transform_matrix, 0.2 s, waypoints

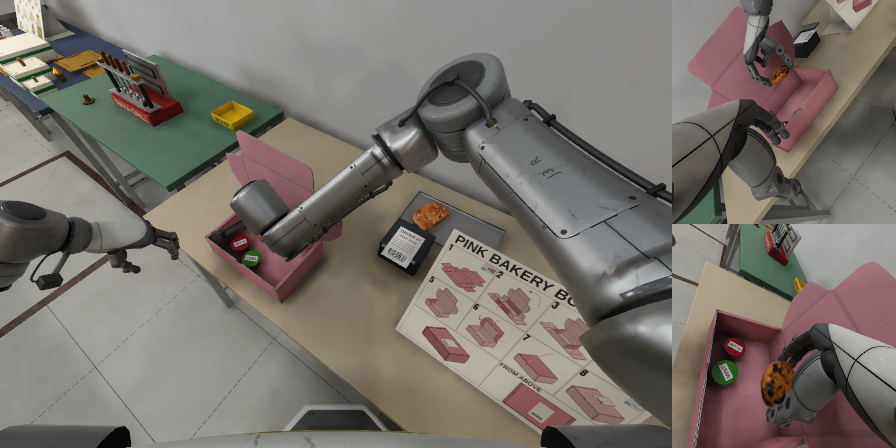R 561 171 161, 4 -8 -100, 93 36 1, 65, tips 12 8 134, 26 89 135, 7 91 135, -11 46 63. L 464 410 172, 8 5 -100, -58 82 0, 62, tips 12 -12 134, 26 -90 135, 7 -90 136, -11 -43 71. Base. Head 0 52. Camera 131 4 736, 61 0 -79, 0 -100 0
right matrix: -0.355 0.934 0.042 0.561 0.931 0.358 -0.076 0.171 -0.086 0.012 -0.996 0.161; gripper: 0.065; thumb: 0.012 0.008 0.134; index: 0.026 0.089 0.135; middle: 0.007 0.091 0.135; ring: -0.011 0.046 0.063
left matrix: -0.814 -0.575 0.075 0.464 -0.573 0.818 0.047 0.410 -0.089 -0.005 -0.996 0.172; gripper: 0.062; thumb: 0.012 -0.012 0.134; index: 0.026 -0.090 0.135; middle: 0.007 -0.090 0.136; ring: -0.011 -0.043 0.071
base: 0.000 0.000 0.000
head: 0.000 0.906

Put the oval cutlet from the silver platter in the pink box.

right matrix: -0.379 0.924 0.051 0.598 0.922 0.382 -0.067 0.215 -0.082 0.022 -0.996 0.157; gripper: 0.051; thumb: 0.011 0.015 0.134; index: 0.026 0.087 0.135; middle: 0.007 0.087 0.134; ring: -0.011 0.045 0.063
left matrix: -0.814 -0.575 0.075 0.464 -0.573 0.818 0.048 0.410 -0.089 -0.004 -0.996 0.172; index: 0.026 -0.089 0.135; middle: 0.007 -0.091 0.136; ring: -0.011 -0.044 0.071
